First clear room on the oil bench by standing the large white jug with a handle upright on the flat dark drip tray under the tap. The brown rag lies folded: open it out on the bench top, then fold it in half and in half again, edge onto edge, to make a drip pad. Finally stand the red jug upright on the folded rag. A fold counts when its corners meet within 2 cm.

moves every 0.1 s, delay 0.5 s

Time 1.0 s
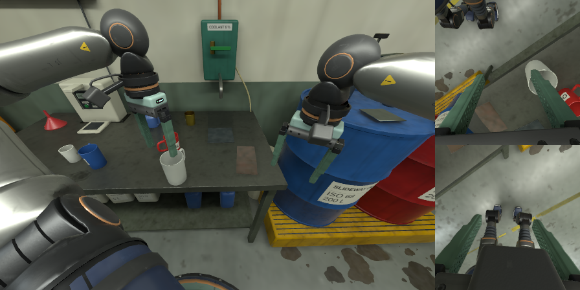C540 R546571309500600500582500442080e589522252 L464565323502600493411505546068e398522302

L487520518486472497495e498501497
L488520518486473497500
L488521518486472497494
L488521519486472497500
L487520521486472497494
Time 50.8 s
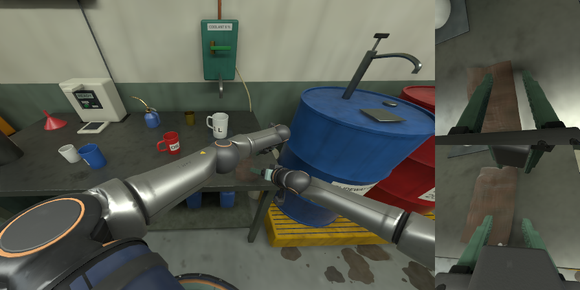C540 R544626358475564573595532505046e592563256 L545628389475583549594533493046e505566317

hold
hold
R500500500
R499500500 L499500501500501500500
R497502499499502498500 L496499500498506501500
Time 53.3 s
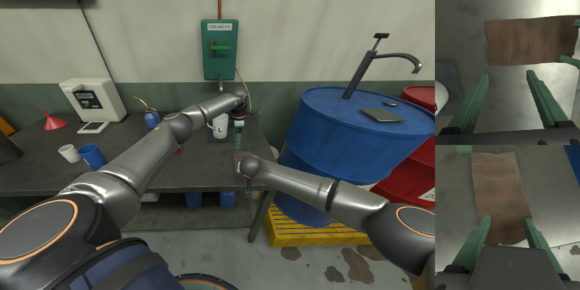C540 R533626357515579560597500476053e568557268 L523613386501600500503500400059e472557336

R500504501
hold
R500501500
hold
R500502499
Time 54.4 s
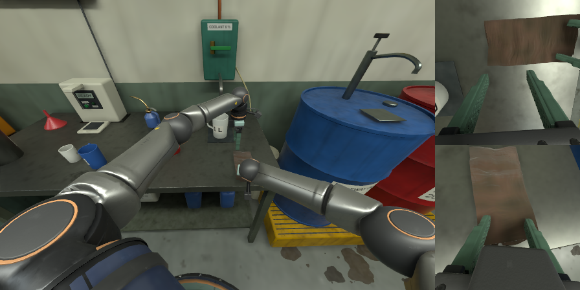C540 R533630357515579560597500476053e567559268 L524613386500600500503500400059e473557335

hold
R500502500
hold
R500501500
hold
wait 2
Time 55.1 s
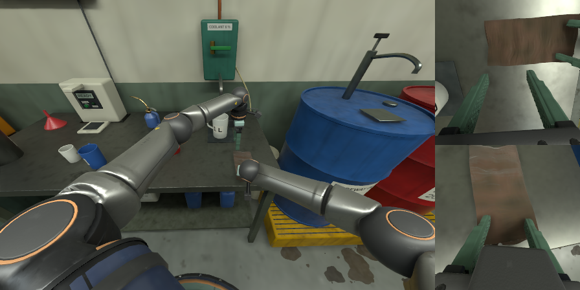C540 R533631357515579560597500476053e567560268 L524613386500600500503500400059e473557335

R500501500
R500502500
R500502500
hold
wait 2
R500502500
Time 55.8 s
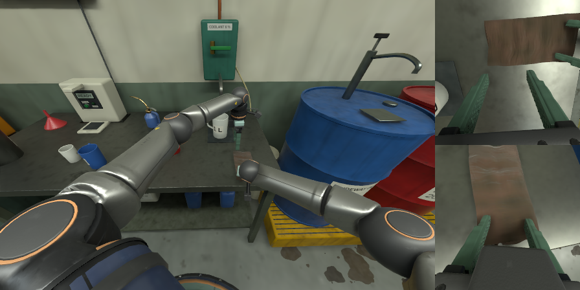C540 R533631357515579560597500476053e567560268 L524613386500600500503500400059e473557335

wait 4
R500502500500500500496
R501503500
R502502499499500500495
R503502499
R503503500500500500497
R503503499
R503502499499500500495
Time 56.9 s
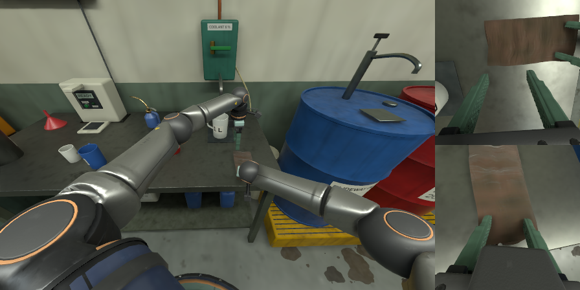C540 R533632357515578561597500476049e567560268 L524613386500600500503500400059e473557336

R504503499
hold
R503503500
hold
hold
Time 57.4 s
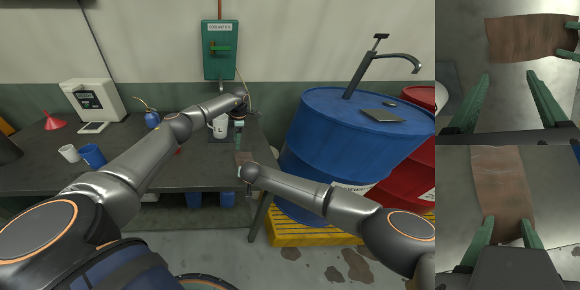C540 R534632357514578561597500476038e568560268 L524613386500600500503500400059e473557336

R502503500500500500505
R503503499
R504502499499500500507
hold
R503503500500501500505
R503503499
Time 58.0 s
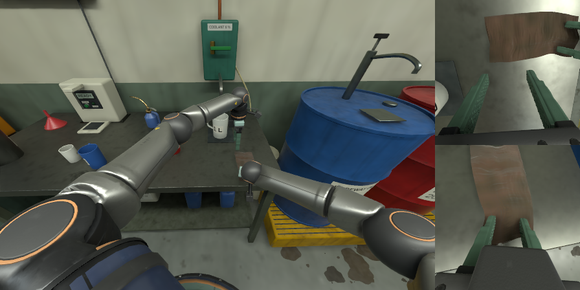C540 R535632357514579560597500477037e568560268 L524613386500600500503500400059e473557336

R503503499499500500504
R503503499
R503503499
hold
hold
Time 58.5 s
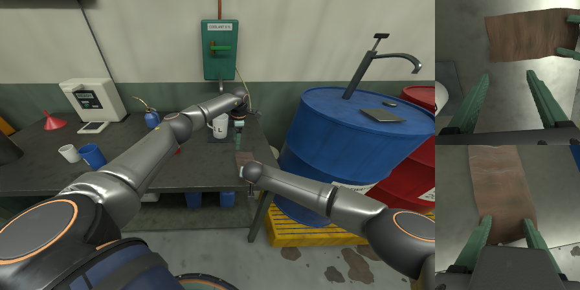C540 R536632356514578561597501476050e569560267 L524613386500600500503500400059e473557336

R502497500 L502502497
R503491498 L506504493
R505482493 L511507486500499501500
R508476484 L516509479
R515476472 L520514474500498500500
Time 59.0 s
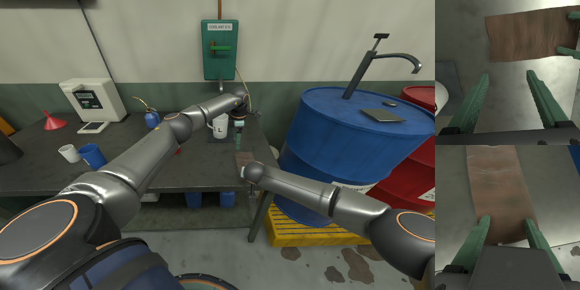C540 R536632356514578560597501477054e570560267 L524613386500600500503500400059e473557336

R520480463 L521519474499498500500
R522482458 L517523480
R522482457 L510524488500499500500
R522482457 L503520495
R522483458 L501513498
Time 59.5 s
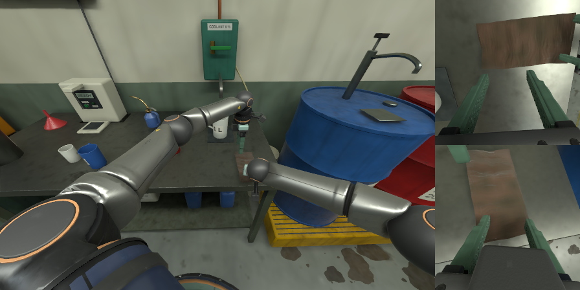C540 R539625352514579560597500477054e576554266 L528616380500600500504500400059e472559335

R520485462
R517487467 L500502500
R512491477
R507495486
R504498494
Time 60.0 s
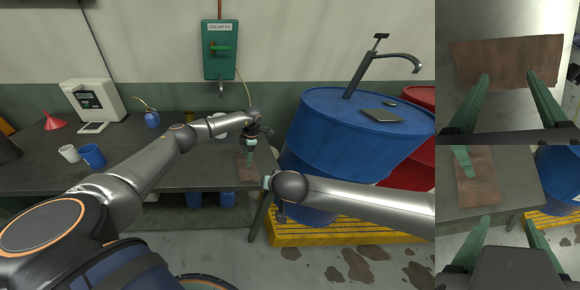C540 R550615331514578560597500477054e596543254 L535627371500600500506500400059e474565334

hold
hold
hold
L501505500
L503514501500501500500
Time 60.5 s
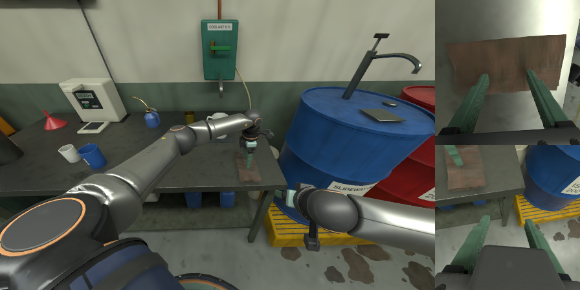C540 R558608316514578560597500477054e606537242 L535628371500600500506500400059e474565334

L504519501
L503517501
L501513500
L500511499
L500510499
L500509499
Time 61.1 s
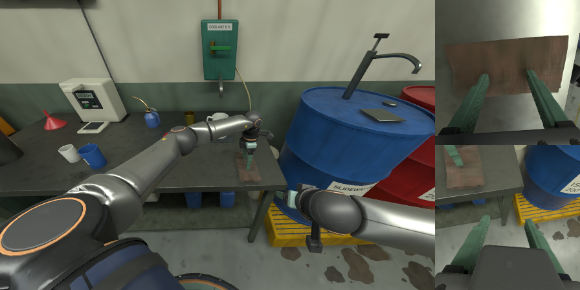C540 R558608315515579560597500477054e606537242 L536631371500600500506500400059e475567333

R500501501 L500508499
hold
hold
hold
L500508499499500500495
L500509498
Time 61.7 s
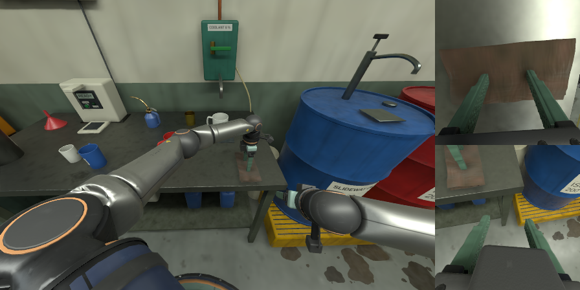C540 R558608316515579560597500477054e606537242 L537634372500600501505501400059e477568333

L500509498499501499490
L499509499
L499509500499500500494
L499509499
L499509498499500500494
hold
L499509499499500500494
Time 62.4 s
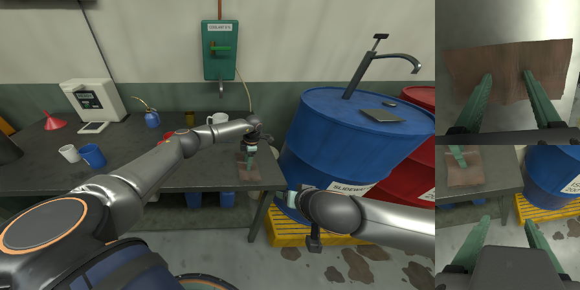C540 R558608316515579560597500477054e606537242 L537634372500600501505501400049e477568333

L499510498
L498510498499500501494
L498509499
L498509500499500501494
L498510499
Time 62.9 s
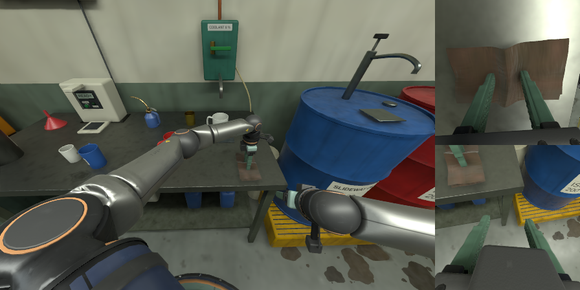C540 R558608316515579560597500477054e606537242 L537634372500600501505501400035e477568333

L498509498499500500495
L498509499
L498510500499500500494
L498510499
L498509498499500501495
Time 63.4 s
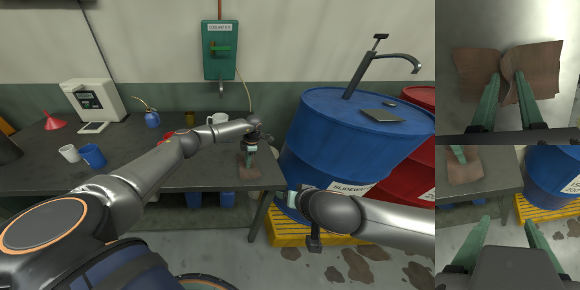C540 R558608316515579560597500477054e606537242 L537634372500600501505501400024e477568333

L498510499
hold
hold
hold
L498508499499500500497
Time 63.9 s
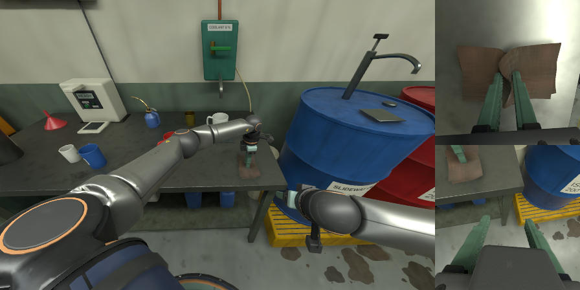C540 R558608316515579560597500477054e606537242 L537634372501600501505501400011e477568333

L498507499
L498507500499500500497
hold
hold
hold
hold
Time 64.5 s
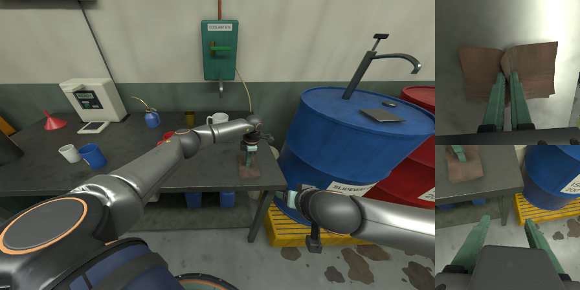C540 R558608316515579560597500477054e606537242 L537634372500600501505501400006e477568333

L498507500500500501507
L498506500
L498503500
L498497500
L498491500
L500487499
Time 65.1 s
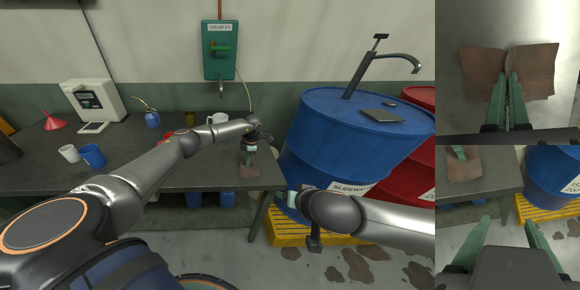C540 R558608316515579560597500477054e606537242 L537634372501600500505500400003e477568333

L500489499
L500493500
hold
hold
hold
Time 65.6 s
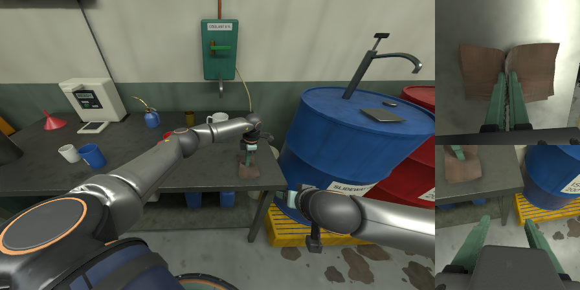C540 R558608315515579560597500477054e606537242 L536632372500600500505500400003e476567333

L500497501
L500493502
L500487502
L500484502
L500486503
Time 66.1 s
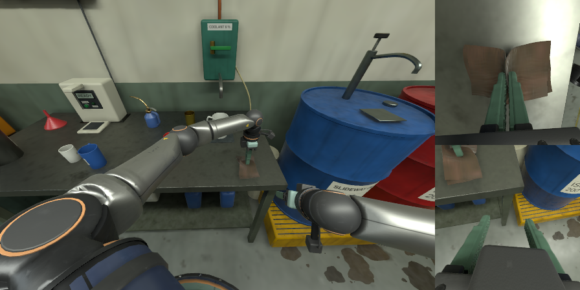C540 R558608315515579560597500477054e606537242 L536629372500600500505500400003e476565333

L500491502
L500496501
hold
hold
hold
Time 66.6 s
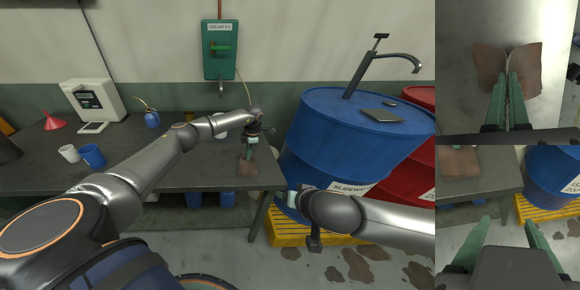C540 R558608315515579560597500477054e606537242 L536623373500600500505500400003e476563334

L500500500
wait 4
R502500496 L500494501506500500500
R506500490 L499489502513500501500
R511499480 L499486504519500502500
R515499471 L499487506523499502500
R520499463 L499490509526499502500
R521499460 L498495511526500502500
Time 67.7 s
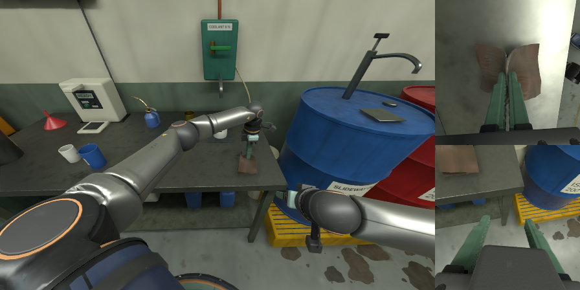C540 R558608315514579560597500477054e606537242 L536622373500600501505501400003e476562334

R520499462 L499498512527500502500
R517500468 L499499513527500501500
R512500477 L499499513526500501500
R507500486 L498499514526500502500
R503500494 L499499512523500502500
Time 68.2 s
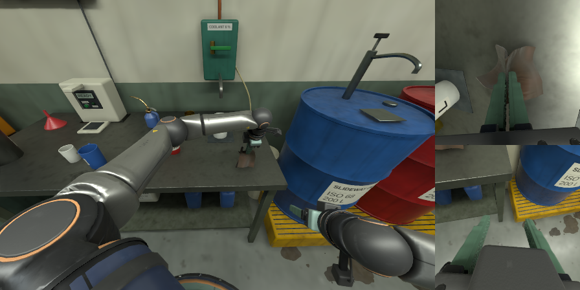C540 R566608301515579560597500477054e614537231 L536615377497591541505541409003e468560336

L499499509519500501500
L500499505511500500500e505500499
hold
hold
hold
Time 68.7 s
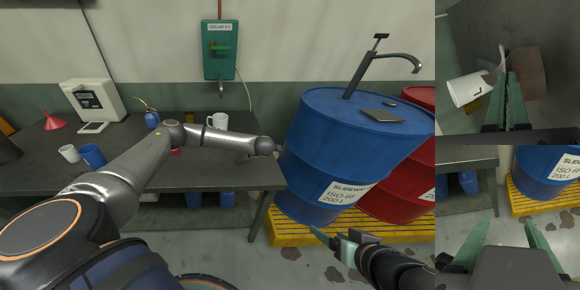C540 R573607288515578560597500477054e620537213 L536614384496561579503579439003e467562336

hold
hold
hold
hold
hold
